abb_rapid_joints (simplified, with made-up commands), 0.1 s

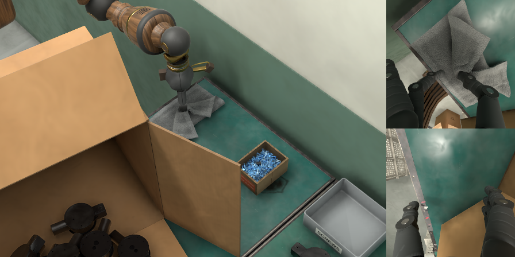R joints 45 21 52 15 -100 -103, 661 -452 819, 0 0 -100, 0 100 0, 126, tips 0 -75 145, 23 74 147, 0 74 147, -23 74 147. L joints 14 27 94 27 -108 147, 515 401 780, 0 0 -100, 82 -58 1, 26, tips 0 24 145, 23 -102 129, 0 -19 147, -23 -102 129. Torso joints 726. Camera 1477 -308 2166, -49 38 -79, 66 75 -6
T_ROB_R: MoveAbsJ [45.4,21.4,52.5,15.0,-99.6,-103.0], v10, fine, tool0;
T_ROB_R: g_MoveTo 126.1;
T_ROB_R: Set_thumb [0.0,-75.3,145.1];
T_ROB_R: Set_index [23.0,73.6,146.7];
T_ROB_R: Set_middle [0.0,73.6,146.7];
T_ROB_R: Set_ring [-23.0,73.6,146.7];
T_ROB_L: MoveAbsJ [14.4,26.6,93.8,27.3,-107.5,146.7], v10, fine, tool0;
T_ROB_L: g_MoveTo 25.6;
T_ROB_L: Set_thumb [0.0,24.3,144.8];
T_ROB_L: Set_index [23.0,-102.5,129.3];
T_ROB_L: Set_middle [0.0,-19.0,146.5];
T_ROB_L: Set_ring [-23.0,-102.5,129.3];
Set_torso [725.6];

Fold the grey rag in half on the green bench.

T_ROB_R: MoveAbsJ [45.5,21.4,52.2,15.0,-99.5,-103.1], v20, fine, tool0;
T_ROB_L: MoveAbsJ [12.9,28.7,97.2,29.8,-108.9,144.6], v150, fine, tool0;
T_ROB_L: g_MoveTo 22.9;
T_ROB_L: Set_thumb [0.0,21.3,144.8];
T_ROB_L: Set_index [23.0,-102.8,129.0];
T_ROB_L: Set_middle [0.0,-18.9,146.6];
T_ROB_L: Set_ring [-23.0,-102.8,129.0];
